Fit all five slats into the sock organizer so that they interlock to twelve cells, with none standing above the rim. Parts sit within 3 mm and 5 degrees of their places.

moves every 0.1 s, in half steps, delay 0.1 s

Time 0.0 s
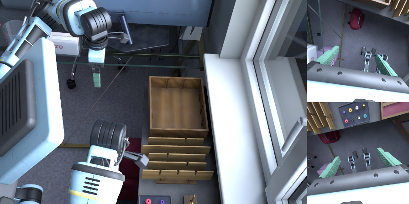C552 R486747374501600500501500400110e465728308 L471750473500600499501499400110e423730523

hold
B505498500
B517494500
B531490500
B543486500
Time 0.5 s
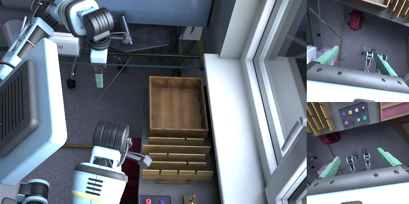C552 R489746372501600500501500400110e468727307 L474749471500600499501499400110e426730522

B549484500
B548484500
B540486500
B526491501
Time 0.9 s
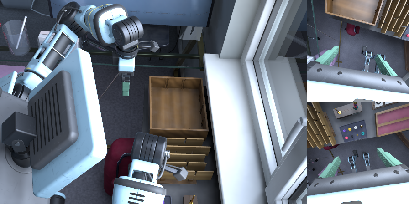C552 R511747365500600500501500400110e488728301 L496750464499600499501499400110e446730515

B510497501
hold
hold
hold
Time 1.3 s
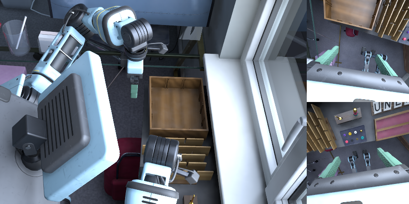C552 R515746364501600500501500400110e495728299 L500750463500600499501499400110e453730513

hold
hold
hold
L503502497500500500460
L506504491500500500460e511506497
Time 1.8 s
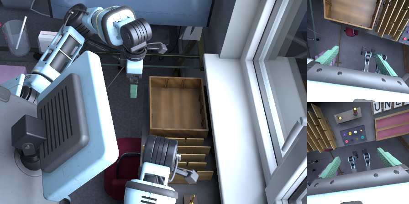C552 R515747364501600500501500400110e495728299 L500750463500600499501499400110e452730513

L515512479500500500460e525508490
L529520464
L545530443
L555538427
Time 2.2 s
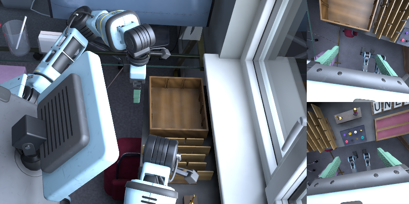C552 R515747364501600500501500400110e495728299 L504752458500600499501499400109e457731511

L561544418500500500460
L564546413500500498460
L567546411500500498460e568494434
L569546412500500498470e565498429
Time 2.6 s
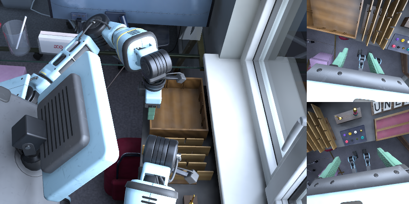C552 R515747364501600500501500400110e495728299 L516762441499600500501500400051e472730500

L569550412e564508425
L566556413e561512420
L563554419
L557552425
